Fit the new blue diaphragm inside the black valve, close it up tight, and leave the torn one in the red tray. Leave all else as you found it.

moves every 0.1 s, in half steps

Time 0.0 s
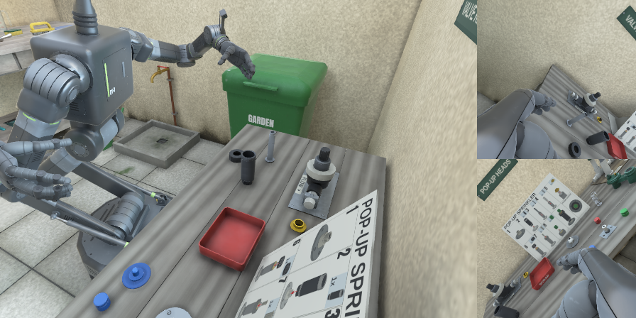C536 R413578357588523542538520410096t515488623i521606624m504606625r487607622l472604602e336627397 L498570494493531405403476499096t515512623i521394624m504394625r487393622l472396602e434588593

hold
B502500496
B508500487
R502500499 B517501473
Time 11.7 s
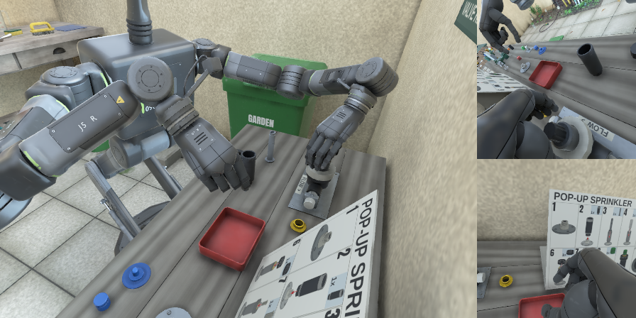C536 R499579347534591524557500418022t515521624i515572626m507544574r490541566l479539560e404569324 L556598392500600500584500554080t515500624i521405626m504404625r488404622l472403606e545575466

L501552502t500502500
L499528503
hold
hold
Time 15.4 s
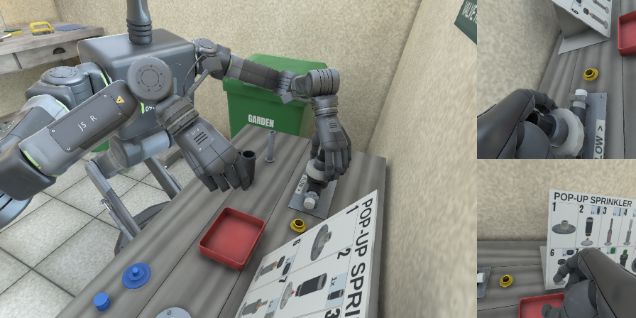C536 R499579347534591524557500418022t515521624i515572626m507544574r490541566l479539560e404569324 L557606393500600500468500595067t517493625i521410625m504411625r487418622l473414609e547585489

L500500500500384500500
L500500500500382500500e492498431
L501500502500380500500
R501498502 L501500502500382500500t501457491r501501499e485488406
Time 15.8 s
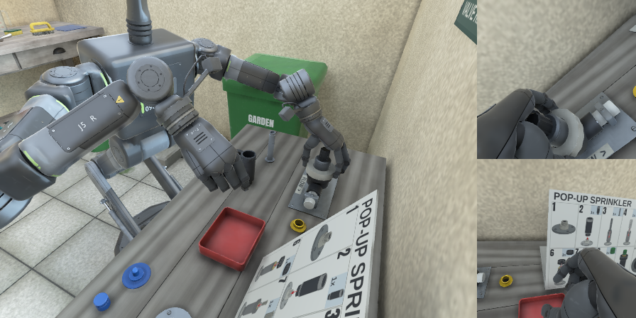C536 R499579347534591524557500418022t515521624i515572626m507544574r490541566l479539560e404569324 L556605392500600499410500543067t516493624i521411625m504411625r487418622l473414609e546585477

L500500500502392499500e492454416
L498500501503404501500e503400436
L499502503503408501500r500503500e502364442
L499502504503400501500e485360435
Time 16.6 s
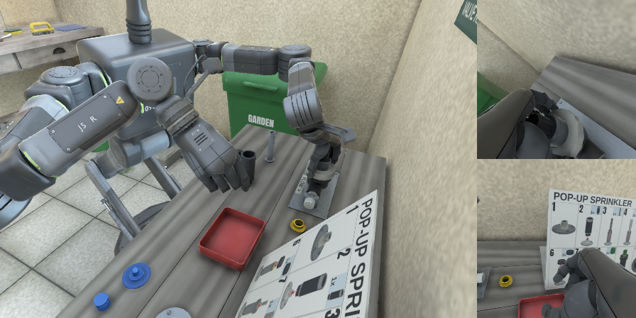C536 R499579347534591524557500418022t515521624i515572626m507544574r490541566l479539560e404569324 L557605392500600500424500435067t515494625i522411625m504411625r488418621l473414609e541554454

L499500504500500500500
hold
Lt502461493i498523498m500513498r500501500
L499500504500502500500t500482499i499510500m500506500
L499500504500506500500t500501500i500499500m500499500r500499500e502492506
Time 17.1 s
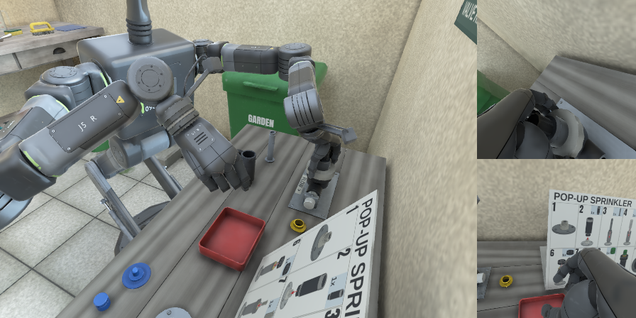C536 R499579347534591524557500418022t515521624i515572626m507544574r490541566l479539560e404569324 L557605392500600500424500435068t516494625i522411625m504411625r488418622l473414609e541554454

Ll500499500e501488504
L499500503501508502500t499501500i500498500m500498500r500498500l500498500e501486502
L499500503500538500500t499500500i500498500m500497500r500497500l500497500e509472527
L499500503500580500500t499502500i500496500m500496500r500495500l501499500
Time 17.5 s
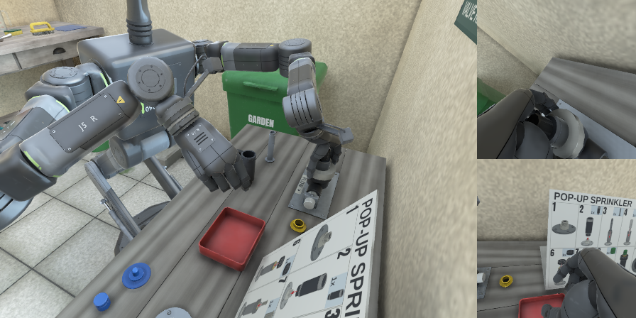C536 R499579347534591524557500418022t515521624i515572626m507544574r490541566l479539560e404569324 L557605392500600500418500443074t516497624i522408625m504409625r488416622l473412609e542550456

L499498503500610500500t499507499i500495500m500495500r500490500l501496499
R499500503 L499500503500618500500t499505500i499497500m500498500l500495499e532488599
L498498501500618500500t499501500i499501500m500501500l499495498
L496498501500618500500t500498500l499497499
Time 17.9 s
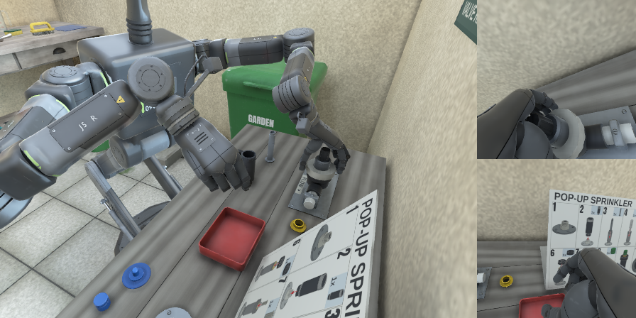C536 R499579347534591524557500418022t515521624i515572626m507544574r490541566l479539560e404569324 L557606392500600501401500516083t515503624i521405625m504405625r488406622l473408608e547547474

L497498503498616501500t500497500i500502500e517514598
L499498503498616501500
L501496502498608501500
L500496500498598501500
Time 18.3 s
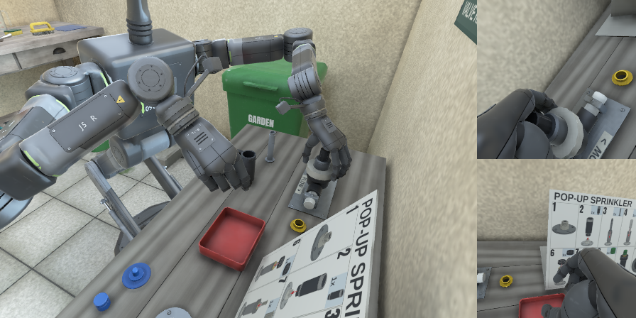C536 R499579347534591524557500418022t515521624i515572626m507544574r490541566l479539560e404569324 L557606393500600501442499581079t515500624i521406625m504407625r488406622l472405607e550550491

L500496500498590501500e502514525
L500498500498586501500
L500498500498586501500
L500498500498586501500e503558478
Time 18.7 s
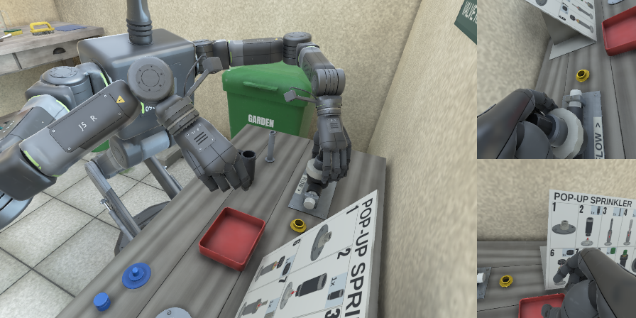C536 R499579347534591524557500418022t515521624i515572626m507544574r490541566l479539560e404569324 L557605393500600501498499600078t515500624i521407625m504407625r488406622l472405607e550554494

L500498500500594500500e500574456
L499500503500604500500
L498502501500612500500
L498498501497610499500
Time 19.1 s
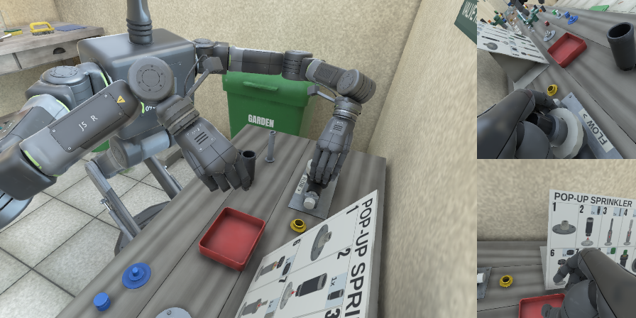C536 R499579347534591524557500418022t515521624i515572626m507544574r490541566l479539560e404569324 L557606393500600501561499579078t515500624i521407625m504407625r488406622l472405607e550565481

L498498501497578499500
L498498501
L499498503502508499500
hold
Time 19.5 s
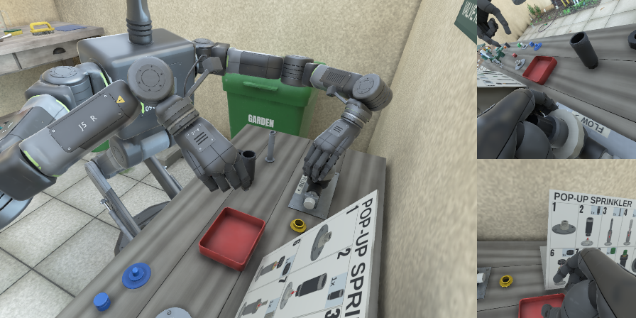C536 R499579347534591524557500418022t515521624i515572626m507544574r490541566l479539560e404569324 L557605392500600500585500553078t515500624i521407625m504407625r488406622l472405607e548565471

hold
hold
hold
L500498500499498498500t500497500i500503500m500502500r499502500l500502501
L500498500499494498500t500494500i500505500m500505500r499505500l500504502
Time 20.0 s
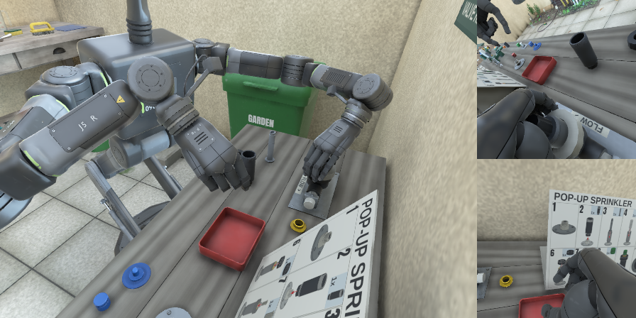C536 R499579347534591524557500418022t515521624i515572626m507544574r490541566l479539560e404569324 L557605392500600500584500554077t515499624i521407625m504407625r488406622l472405607e548565471

L501500502500494500500t500494500i500505500m500505500r500505500l500504502
L499500503500494500500t500498500i500501500m500505500r500505500l500504501
L499500503500494500500t500492501i500505501m500502500r500505500l500505501
L499498503500486500500t502474498i499514500m500506499
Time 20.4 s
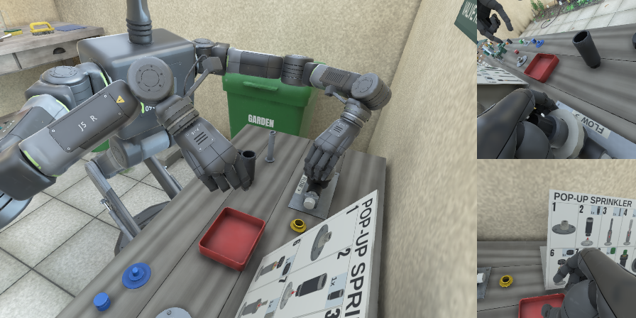C536 R499579347534591524557500418022t515521624i515572626m507544574r490541566l479539560e404569324 L557605392500600500582500557071t514496624i521410625m504410625r487413622l473414610e548565473

L501498502500450500500t503459493i499522499m500511499l500499499
L498500501500412500500t504455491i499525498m500513499e515494586
L498498501498396501500t504456490i499526497m500514498r500502500l499498498
L498498501498396501500m500515498
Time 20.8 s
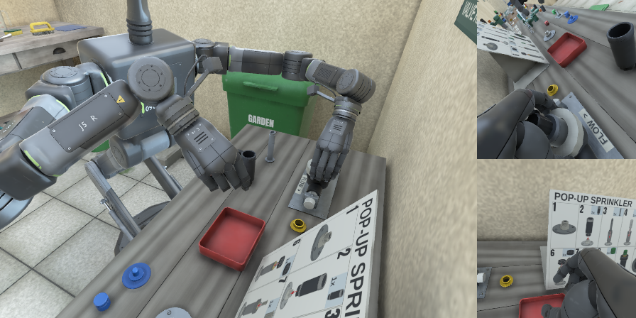C536 R499579347534591524557500418022t515521624i515572626m507544574r490541566l479539560e404569324 L557605393500600501546499589068t515493625i521410625m504410625r487416622l473416611e550564486

L498498501498400501500
L498498501498404501500t503457490
L498498501500408500500
L498498501500406500500
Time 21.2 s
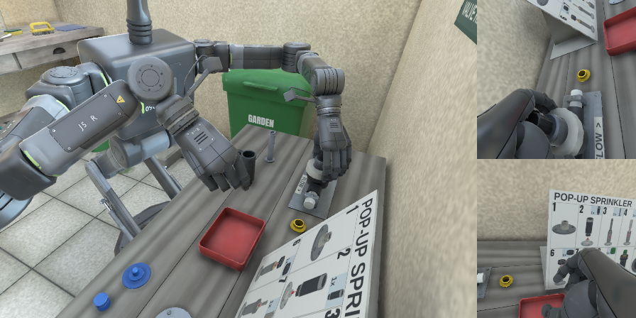C536 R499579347534591524557500418022t515521624i515572626m507544574r490541566l479539560e404569324 L557605393500600501482499598067t516492625i521410625m504410625r487416622l472415609e550560494

L500498500500402500500t502457490i499527497r501506500
L500498500498396501500
L500500500498390501500
L500500500500384500500r500501500e492488416
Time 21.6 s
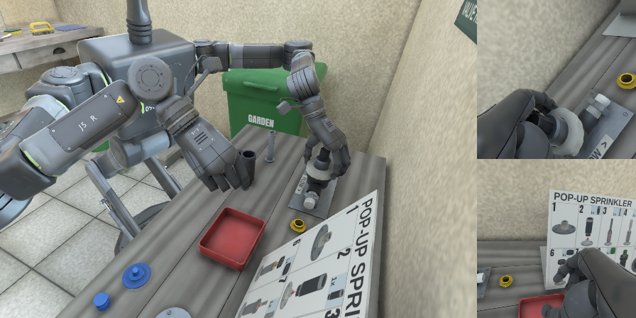C536 R499579347534591524557500418022t515521624i515572626m507544574r490541566l479539560e404569324 L556605393500600500423499564068t516493625i522410625m504410625r488418622l472415609e550558487

L500498500500380500500
L501498502499382498500
L501500502500382500500m501515498r500503500e473480395
L501500502502382499500e461446399
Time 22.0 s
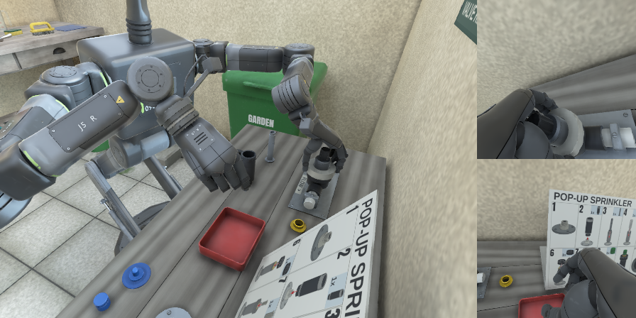C536 R499579347534591524557500418022t515521624i515572626m507544574r490541566l479539560e404569324 L556605392499600499401499489068t516493625i522410625m504410625r487417622l472415609e547556467

L501500504502382499500e452430402
L501500504501412497500r501500500e459446431
L499500504499456498500
hold
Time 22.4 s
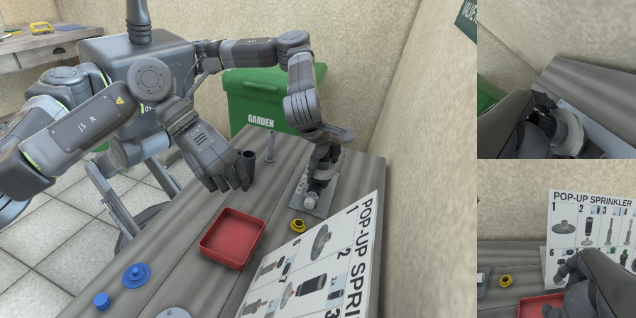C536 R499579347534591524557500418022t515521624i515572626m507544574r490541566l479539560e404569324 L556605392500600500424500435068t516493625i522410625m504410625r488417622l472415609e540546453

Lr500504499
hold
L501500504t501471496i498517499m500510499r500502500
L501500504500504500500t500493500i500504500m500502500r500499500
L501500504500506500500t500501500i500499500m500499500r500498500l500499500e499488503
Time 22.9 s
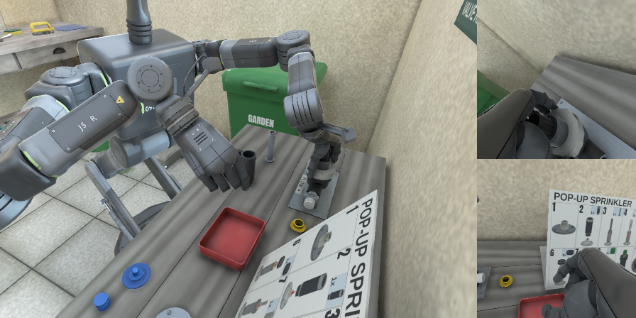C536 R499579347534591524557500418022t515521624i515572626m507544574r490541566l479539560e404569324 L557605392500600500424500435069t516495624i522410625m504410625r487418622l472415609e540546453

L499500504500508500500i500498500m500498500r500497500l500498500e497480505
L499500503500520500500t499500500i500498500m500497500r500497500l500497500e502482512
L499500503500558500500t499500500i500497500m500497500r500497500
L501498502500596500500t499506500i500494500m500494500r500491500l501495499e527480571
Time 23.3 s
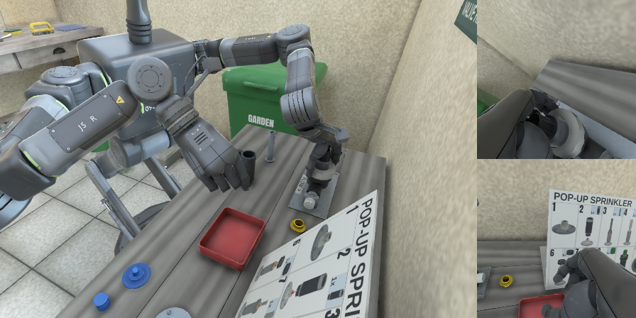C536 R499579347534591524557500418022t515521624i515572626m507544574r490541566l479539560e404569324 L557605392500600500414500449075t516497624i522408625m504407625r487414622l472412609e541542457

L499498503500616500500t498506500i500497500m500496500l501495499
L497498503500620500500t499503500i499501500m500499500
L497498503500620500500t500499500m500503500l500497499
L498498501500616500500t500497500
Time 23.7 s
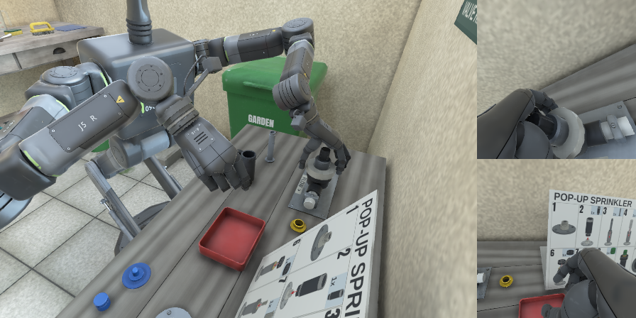C536 R499579347534591524557500418022t515521624i515572626m507544574r490541566l479539560e404569324 L557605393500600501404500526082t515502624i521406625m504405625r487407622l473406607e547541476

L498498501498614501500
L498498501498610501500e511520579
L501496502498598501500
L500496500498588501500
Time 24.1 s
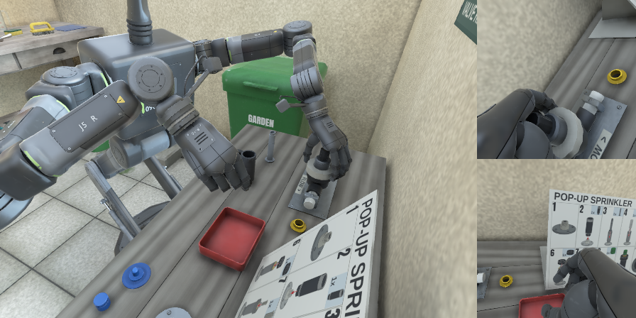C536 R499579347534591524557500418022t515521624i515572626m507544574r490541566l479539560e404569324 L556605393500600501447499585078t515500624i521406625m504406625r487406622l473405607e549545491

L500496500498582501500
L500498500498582501500
L502498499498582501500
L500498500500586500500e506568479
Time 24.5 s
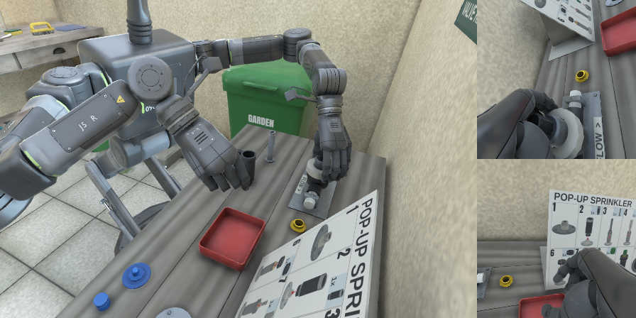C536 R499579347534591524557500418022t515521624i515572626m507544574r490541566l479539560e404569324 L557605392500600501499499600078t515500624i521406625m504406625r487406622l473405607e550551493

L498498501499594498500e503588457
L499502503500604500500
L501502502500610500500
L498498501498608501500
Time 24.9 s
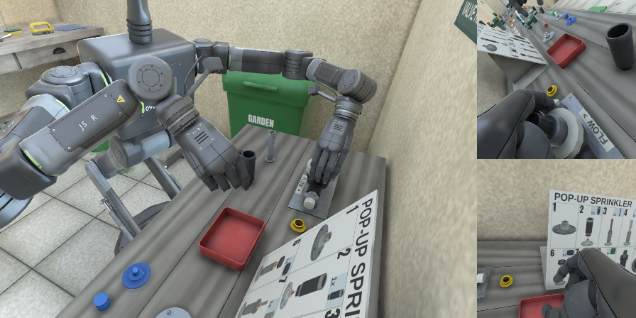C536 R499579347534591524557500418022t515521624i515572626m507544574r490541566l479539560e404569324 L557605393500600501555499584078t515500624i521406625m504407625r487406622l473405607e550564481

L496498501498574501500
hold
L501496502501506497500
hold
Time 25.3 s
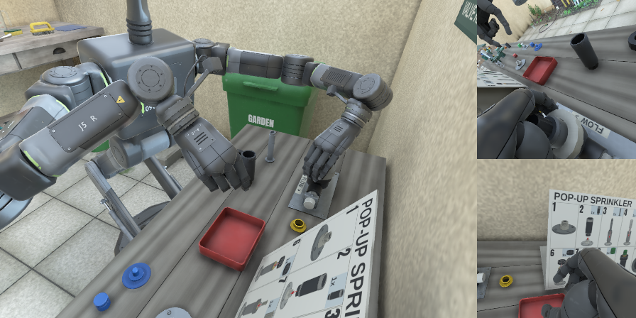C536 R499579347534591524557500418022t515521624i515572626m507544574r490541566l479539560e404569324 L557605393499600500584501554078t515500624i521406625m504407625r487406622l473405607e548565472

hold
L499500503500498500500t500495500i500506500m500505500r500505500l500504502
L499500503500496500500
L499500503499494498500t500495500i500506500m500505500r500505500l500504501
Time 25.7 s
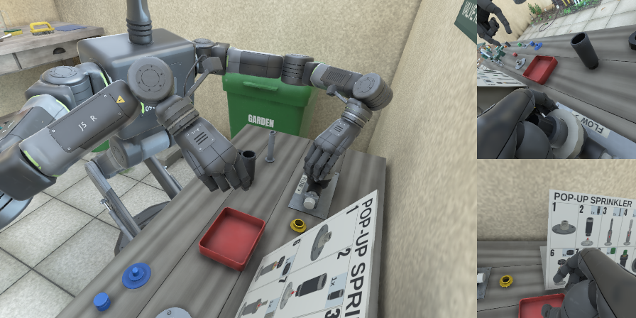C536 R499579347534591524557500418022t515521624i515572626m507544574r490541566l479539560e404569324 L557605393499600500584500555072t515497624i521410625m504410625r487410622l473408608e548565472

L500498500499494498500t500499500i500501500m499500500r500506500l500505501
L500498500500494500500t501483500i500509501m500504500l500505501
L501498502500486500500t502466496i499518499m500509499
L499498503500450500500t503455491i499525498m500513498
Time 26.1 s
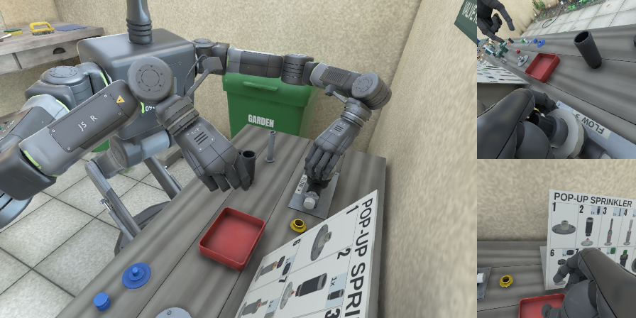C536 R499579347534591524557500418022t515521624i515572626m507544574r490541566l479539560e404569324 L557605393500600500581500559069t515495624i522411625m504411625r487416622l473414609e549565473

L498498501500412500500
L498498501500394500500t503456490i499527497m500515498r500502500l500502500e512486595
L498498501500394500500
L498498501498400501500
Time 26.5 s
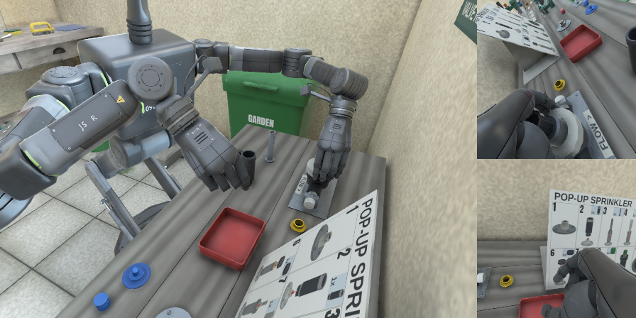C536 R499579347534591524557500418022t515521624i515572626m507544574r490541566l479539560e404569324 L557605393500600501529499596067t515493625i522411625m504411625r487417622l473416609e551563490

L498498501498406501500r500506499
L498498501500408500500
L500498500500404500500
L500498500500402500500
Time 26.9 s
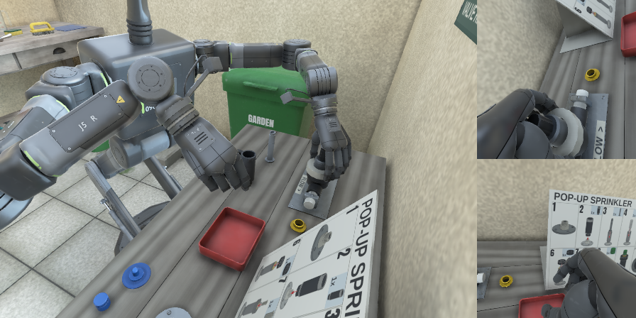C536 R499579347534591524557500418022t515521624i515572626m507544574r490541566l479539560e404569324 L557605393500600501466499594067t515493625i522411625m504411625r487418621l473416609e550558494

L500498500500396500500
L500498500500390500500i498528497r501503500
L500498500500384500500
L501498502500382500500e485490402
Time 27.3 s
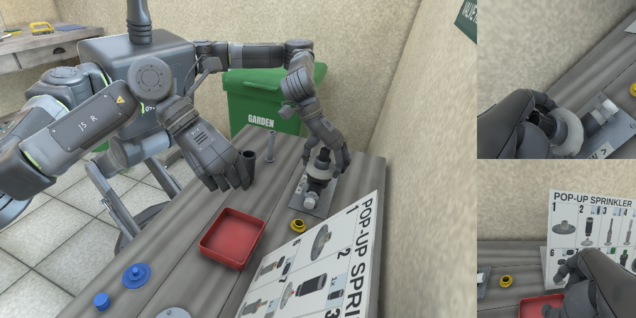C536 R499579347534591524557500418022t515521624i515572626m507544574r490541566l479539560e404569324 L556605392499600500412499547067t516493625i522411625m504411625r487418621l473416609e550556482

L501498502500382500500
L501500502502380499500e471484396
L501500502502382499500e462460397
L499500504502384499500e454440403
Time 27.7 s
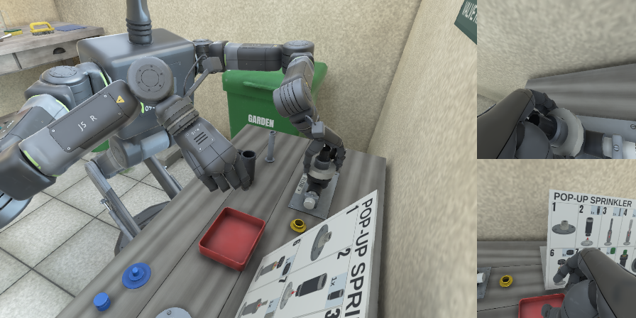C536 R499579347534591524557500418022t515521624i515572626m507544574r490541566l479539560e404569324 L557605392500600500405500469067t516494625i521411625m504411625r487418621l473416609e545552462

L499498504500414500500e463456432
L499498504500456500500t501456490m501515498
L499498504500488500500
hold
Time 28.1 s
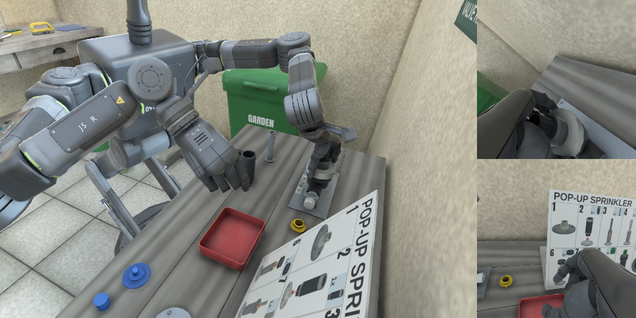C536 R499579347534591524557500418022t515521624i515572626m507544574r490541566l479539560e404569324 L557605392500600500424500435067t516494625i522411625m504411625r488419621l473416609e540547453

hold
L499500504500504500500t499470496i499518499m501510499r500502500e499490503
L499500504500506500500t500493500i500504500m500502500r500501500e499486503
L499500504500508500500t500501500i500499500m500499500r500499500l500499500e499486504
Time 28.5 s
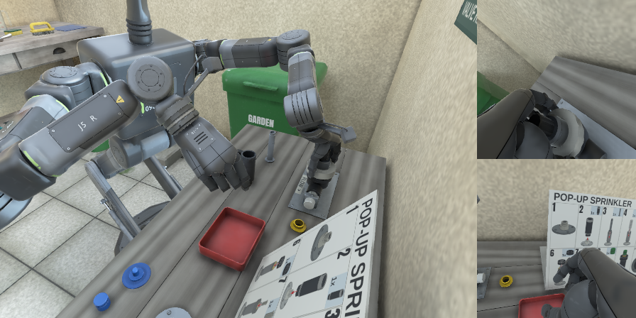C536 R499579347535591524557500418022t515521624i515572626m507544574r490541566l479539560e404568324 L557605392500600500423500436069t517495624i522411625m504411625r487419621l473416609e540545453

L499500504500514500500t500501500i500498500m500498500r500498500l500498500e504492511
L501498502500550500500t499501500i500498500m500498500r500497500
L499500503500590500500t499501500i500498500m500497500r500497500
L499498503500614500500t499506499i500494500m500494500r500491500l500495499e533486590
